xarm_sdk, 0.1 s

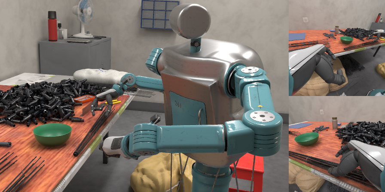R 316 -431 52, 45 49 -74, 73 -68 -1, 29, tips 15 16 124, 15 77 126, 6 43 75. L 531 102 107, -52 -48 -71, -65 76 -4, 24, tips 16 -20 107, 16 -75 108, 6 -43 74. Camera 1037 902 553, -57 -78 -26, -81 58 4
right.set_servo_cartesian([315.9, -431.5, 51.6, -179.6, -42.1, 46.8])
right.set_gripper_position(259)
right.move_thumb(15.0, 16.1, 124.3)
right.move_index(15.2, 77.2, 125.6)
right.move_middle(5.9, 43.5, 74.6)
left.set_servo_cartesian([531.1, 101.7, 106.8, -177.2, -44.5, -141.3])
left.set_gripper_position(216)
left.move_thumb(16.4, -19.5, 106.7)
left.move_index(16.4, -74.6, 107.6)
left.move_middle(6.3, -43.4, 73.9)

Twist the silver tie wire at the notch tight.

right.set_servo_cartesian([315.5, -431.5, 54.0, -179.6, -42.1, 46.8])
right.move_thumb(15.0, 16.2, 124.3)
right.move_index(14.8, 76.4, 125.7)
right.move_middle(5.9, 43.5, 74.4)
left.set_servo_cartesian([531.1, 101.7, 110.4, -177.3, -44.6, -141.3])
left.set_gripper_position(220)
left.move_thumb(16.3, -19.5, 106.7)
left.move_index(16.1, -74.1, 107.5)
left.move_middle(6.3, -43.4, 74.0)
